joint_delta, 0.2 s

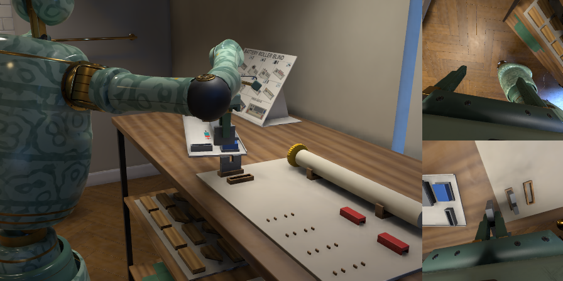R joints 83 91 -57 122 -123 120 28, 395 -417 113, 2 4 -100, -60 -80 -5, 12. L joints 112 90 -81 132 147 -128 89, 361 381 128, 0 0 -100, 0 -100 0, 110. Torso joints 205. Base. Camera -546 -1059 442, 77 56 -30, 59 -81 -1

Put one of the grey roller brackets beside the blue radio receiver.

R531387473496473509640488 L500500500500499501499500 B500500500
